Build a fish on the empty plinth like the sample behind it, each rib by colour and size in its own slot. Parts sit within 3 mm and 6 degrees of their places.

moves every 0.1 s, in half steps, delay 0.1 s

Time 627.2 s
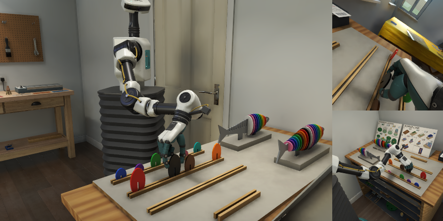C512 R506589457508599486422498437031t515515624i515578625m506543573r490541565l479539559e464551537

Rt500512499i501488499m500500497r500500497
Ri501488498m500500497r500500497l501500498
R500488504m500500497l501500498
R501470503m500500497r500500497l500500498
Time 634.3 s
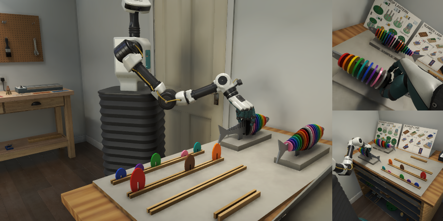C512 R594580547513599509563498422031t515515624i515577625m506545563r490543556l478541551e503559592

Rt500498500i500502500
R499490502t501496500i500504500
R498474504t500495500i500506500m500499503r500499502l500499502
R497452501m500500506r500496503l500499504
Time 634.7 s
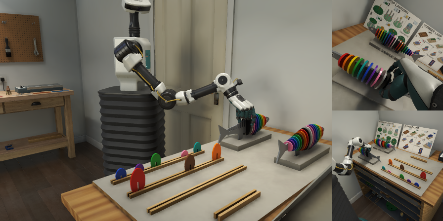C512 R594579547513599509563499422035t515512624i515580625m506545563r490543556l478541551e503558592

R491426495500504500500t500498500m500498507r500499505l500499503
R479410484500508500500m500500506r500499503l501499505
R458420464500514500500m500500505r500501505l501499504
R435442443501522498500t500501500i500499500m500501504r500499506l501499505
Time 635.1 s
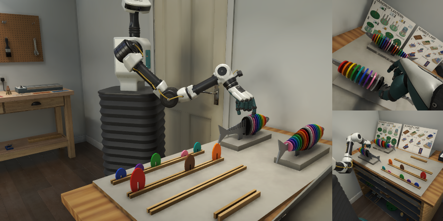C512 R592564545514599508560498420040t515509625i515584625m506543571r490541561l478540556e506555589

R414472422501532498500t500506500i501495500m500500502r500499504l500500502
R403492410500536500500t500499500i500499500m500500501r500499503l500500501
R398500402500540500500t500504500i500495500r499500500
R398502402500540500500t500499500i500501500r500500501
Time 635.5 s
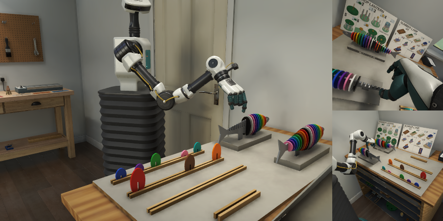C512 R574560528516598505540498408036t515511625i515582625m506544574r490540566l479539559e497560575

R398502402499540502500
R397502404499540502500
R399500405499542502500
R398502402501542503500
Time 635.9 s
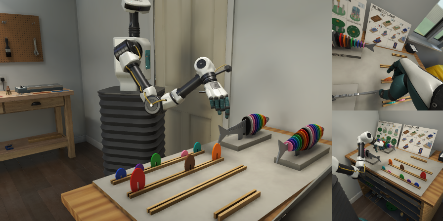C512 R553561507517599500512498401036t515511625i515582625m506544574r490540566l479539559e481561557

R400500403501540503500
R398502402499540502500
R398500402499542502500
R400500403499540502500
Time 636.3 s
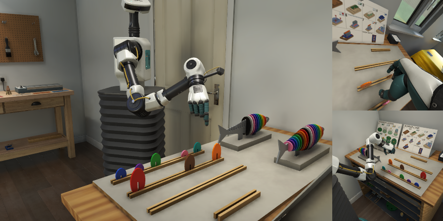C512 R532562486516599496483499401037t515511625i515582625m506544574r490540566l479539559e462553539

R399500405497540501500
R397502404496540500500
R396500406496540500500
R397500404496540498500
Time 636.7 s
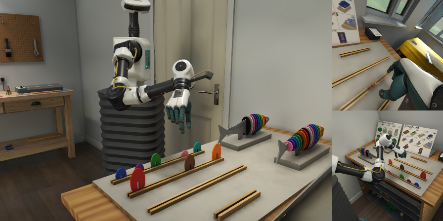C512 R511563465513599490456497410037t515511625i515582625m506544574r490540566l479539559e443537525

R398500407497538496500
R397502409497538496500
R400506415496536495500
R411518425496532495500
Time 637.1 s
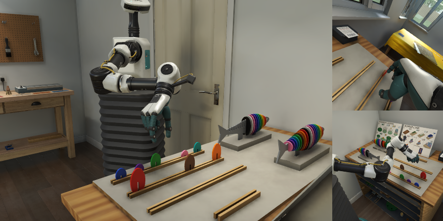C512 R490564445512598485433497426037t515511625i515582625m506544574r490540566l479539559e434520519

R433540444497524496500
R457560466499516497500
R478562486
R494544499497502501500
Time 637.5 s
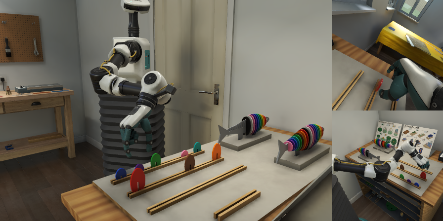C512 R477574433513598482422499438037t515511625i515582625m506544574r490540566l479539559e438529522

R500522504
R501504507
R499498506
hold
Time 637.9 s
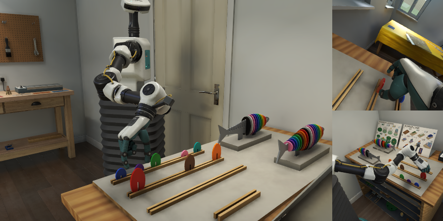C512 R477578433512597481422498438037t515511625i515582625m506544574r490540566l479539559e439531523

hold
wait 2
R502496505
hold
hold
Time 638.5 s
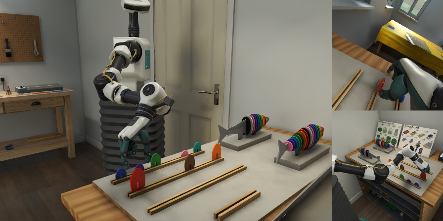C512 R477579434512597481422498438037t515511625i515582625m506544574r490540566l479539559e439532523

hold
R498512504
R498528504
R500536504
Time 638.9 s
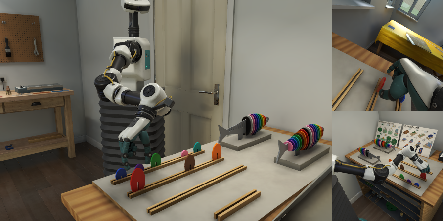C512 R477582434512597481422498438037t515511625i515582625m506544574r490540566l479539559e440534524

R500532504
R500528504
R500524504t500505500i500495500
R500518504
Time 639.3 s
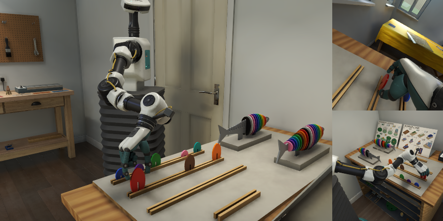C512 R478589434512597481422498438036t515512625i515581625m506544574r490540566l479539559e443538526

R498512504i500495500
R498504504t500504500i500495500
Rt500502500i500497500
Rt500507499i500493499m500500498r500500498l500500499
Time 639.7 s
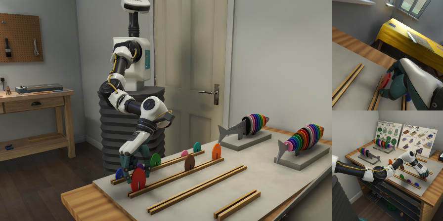C512 R477590434512597481422498438031t515515625i515578626m506544574r490540566l479539559e444539526

Rt500511498i501489498m500500497r500500497l501500497
Rt500512498m500500497
Rt500513498i501488498m500500497r500500497
Rm500500497r500500497l501500498
R501488503m500500497l500500498
